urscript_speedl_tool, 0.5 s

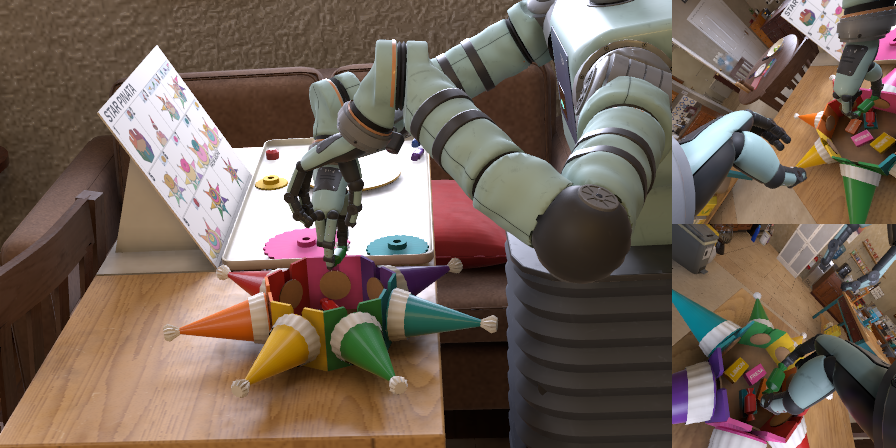R -40 604 1370, 1 100 1, -31 1 -95, 27, tips 13 12 104, 13 66 105, 5 38 53. L -40 493 1228, 0 100 0, 95 0 -31, 36, tips 13 -15 105, 18 -64 105, 3 -64 105. Base. Camera 716, -3 38 92, 100 7 0

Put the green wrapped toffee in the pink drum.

speedl(in_tool([0.063, 0.045, 0.146, 0.00, 0.00, 0.02]), a=5) # right
rq_move(219) # right
set_thumb([0.000, 0.000, 0.000]) # right
set_index([0.000, 0.000, 0.000]) # right
set_middle([0.000, 0.000, 0.000]) # right
speedl(in_tool([0.000, 0.000, 0.000, 0.00, 0.00, 0.00]), a=5) # left
rq_move(140) # left
set_thumb([0.000, 0.000, 0.000]) # left
set_index([0.000, 0.000, 0.000]) # left
set_middle([0.000, 0.000, 0.000]) # left
set_base([0.000, 0.000, 0.000])
